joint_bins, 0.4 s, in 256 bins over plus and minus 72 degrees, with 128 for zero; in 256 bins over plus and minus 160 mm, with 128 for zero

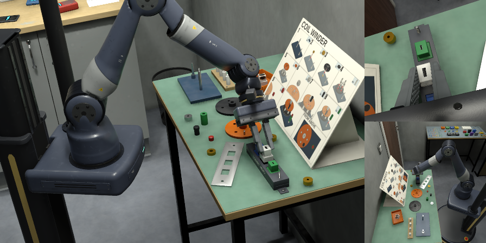R joints -13 41 90 -52 51 -69, 562 -24 69, 29 -57 -77, -89 -45 -1, 19. Torso joints 494. Base. Camera 694 -1389 968, -22 84 -50, 98 19 -10

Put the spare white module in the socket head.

128 130 128 127 127 130 1 128 128 128 128
